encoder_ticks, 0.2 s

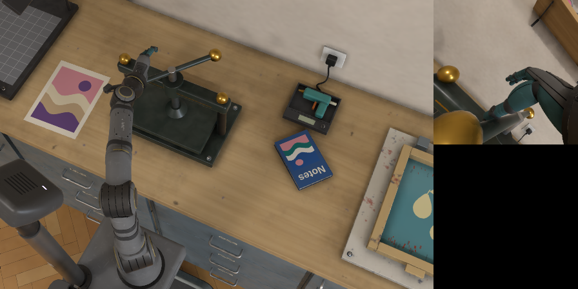R joints -44 7 -16 95 -67 23 75, 578 219 1179, 55 5 -84, 83 8 55, 80, tips 18 -3 106, 18 89 104, 3 90 105. Torso joints 537. Camera -242 -388 2645, 40 18 -90, 42 -91 1
1550,2131,1872,3134,1291,2308,2903,80,18,-3,106,18,89,104,3,90,105,537

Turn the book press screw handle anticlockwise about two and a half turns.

1573,2027,1852,3242,1258,2341,2924,81,11,-15,102,18,89,104,3,90,105,536
